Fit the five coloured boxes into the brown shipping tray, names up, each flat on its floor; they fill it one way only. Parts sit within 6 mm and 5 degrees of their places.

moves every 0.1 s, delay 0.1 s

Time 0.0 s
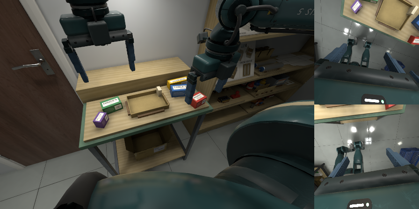C545 R534562323500600500589500545110e606509302 L467542322501600500589499546110e414503271 E473545

hold
B501499499
B503495495
B506490491
B509485486
B512481482
B514476477
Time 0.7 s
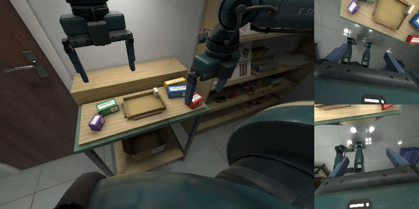C545 R534562323500600500589500545110e607509302 L467542322501600500589499546110e414503271 E473545

B516472474
B518469471
B519467469
B520465467
B521464466
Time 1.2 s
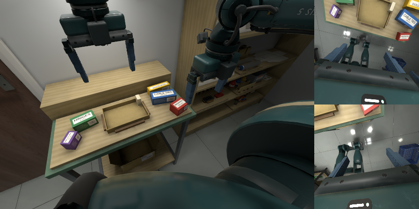C545 R534562323500600500589500545110e607509302 L467542322501600500589499546110e414503271 E473545

B522462465
B522462465
B521463465
B520465466
B520467468
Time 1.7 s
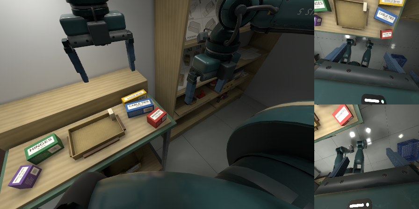C545 R534562323500600500589500545110e606509302 L467542322501600500589500546110e414503271 E473545

B518469471
B516472474
B514476477
B512480481
B510484485
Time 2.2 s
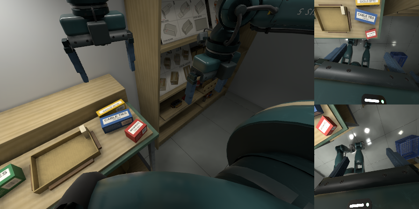C545 R534562323500600500589500545110e606510302 L467542322500600500589500546110e414503271 E473545

B507489490
B504494494
hold
hold
hold
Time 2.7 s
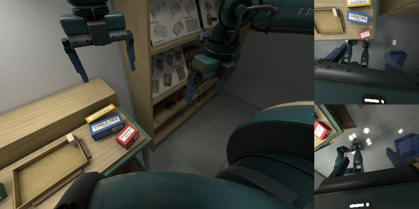C545 R534562323500600500589500545110e606509302 L467542322500600500589500546110e414503271 E473545

hold
hold
E506500
E526500
E556500
E590501
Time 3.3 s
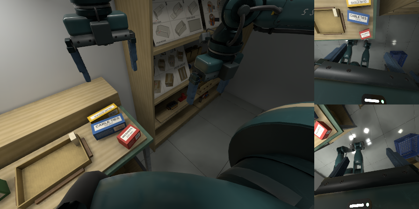C545 R537562322500600500591500542110e609509299 L469542323501600500590499543110e415503274 E475545

E618501
E636501
E641501
E632501
E611501
